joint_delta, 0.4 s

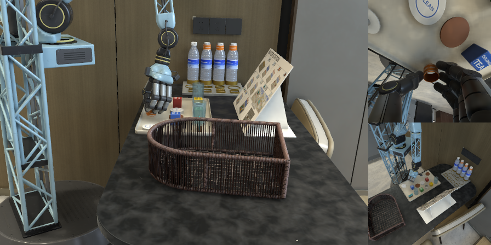R joints 22 38 -15 134 -6 21 57, 346 -271 56, -29 -4 -96, 7 -100 2, 34, tips 0 -26 175, 30 23 177, 0 31 179, -30 22 177. Torso joints 509. Base. Camera -353 -1631 523, 50 80 -33, 85 -53 2

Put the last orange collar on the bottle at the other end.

R396427509511393539463485t500502500i500502501m500493499r500501500 B500500500
